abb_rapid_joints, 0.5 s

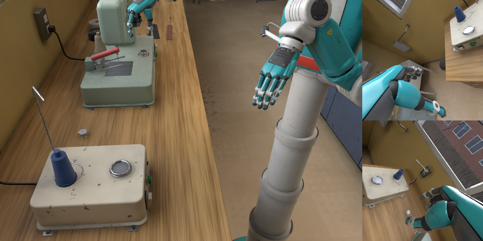R joints -36 50 50 122 57 -68 22, 254 -366 359, 15 7 -99, 93 -34 12, 24, tips 10 7 83, 10 54 83, 4 29 49, -7 26 43, -14 26 39. L joints 14 -1 -46 132 -18 -115 35, 258 -1 331, 0 0 -100, -100 0 0, 63, tips 10 8 81, 14 -69 82, 3 -70 83, -8 -70 80, -19 -69 68. Torso joints 682. Camera 740 209 650, -59 -53 -61, -67 75 -1
T_ROB_R: MoveAbsJ [-35.6,50.3,50.0,122.1,56.7,-67.7,21.7], vmax, fine, tool0;
T_ROB_R: g_MoveTo 24.4;
T_ROB_R: Set_thumb [10.0,7.1,82.7];
T_ROB_R: Set_index [10.3,53.7,83.1];
T_ROB_R: Set_middle [4.1,29.0,48.7];
T_ROB_R: Set_ring [-6.6,26.5,43.0];
T_ROB_R: Set_little [-14.4,26.0,39.1];
T_ROB_L: MoveAbsJ [14.5,-0.8,-45.6,132.0,-18.3,-114.9,35.1], vmax, fine, tool0;
T_ROB_L: g_MoveTo 63.4;
T_ROB_L: Set_thumb [10.0,7.6,81.3];
T_ROB_L: Set_index [13.9,-69.4,82.1];
T_ROB_L: Set_middle [2.7,-69.7,82.7];
T_ROB_L: Set_ring [-8.3,-70.3,80.2];
T_ROB_L: Set_little [-18.6,-68.6,67.6];
Set_torso [682.1];

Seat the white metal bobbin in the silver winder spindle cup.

T_ROB_R: MoveAbsJ [-26.2,50.6,45.3,112.8,46.0,-64.7,37.2], vmax, fine, tool0;
T_ROB_R: g_MoveTo 31.3;
T_ROB_R: Set_thumb [10.0,2.6,81.9];
T_ROB_R: Set_index [10.3,59.0,82.6];
T_ROB_R: Set_middle [4.1,28.4,49.2];
T_ROB_R: Set_ring [-6.6,26.5,44.0];
T_ROB_R: Set_little [-14.3,26.0,39.1];
T_ROB_L: MoveAbsJ [13.6,5.1,-38.9,136.2,-12.0,-114.0,32.9], vmax, fine, tool0;
